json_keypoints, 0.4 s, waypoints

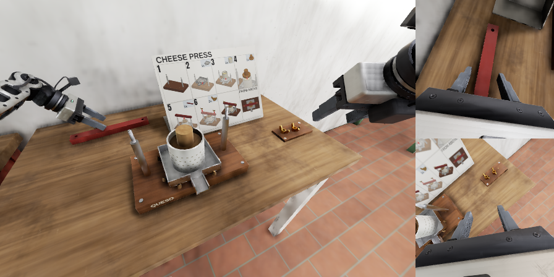R 409 -220 225, 57 1 -82, 1 -100 0, 56. L 566 463 53, 34 -51 -79, -83 -56 0, 58. Base. Head 6 41. Camera 124 9 392, 75 8 -66, 10 -99 0
{"right": {"points": [340.5, -220.5, 323.4, 409.0, -181.6, 225.2, 409.7, -257.7, 225.1]}, "left": {"points": [524.6, 524.1, 147.5, 533.4, 441.1, 52.9, 598.2, 484.5, 53.0]}, "base": [0.0, 0.0, 0.000], "head": [0.101, 0.716]}

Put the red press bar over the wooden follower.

{"right": {"points": [340.8, -220.6, 323.3, 409.3, -181.7, 225.1, 410.0, -257.8, 224.9]}, "left": {"points": [531.2, 513.1, 118.5, 539.1, 430.1, 23.9, 604.1, 473.2, 23.6]}, "base": [-0.1, 0.0, 0.000]}
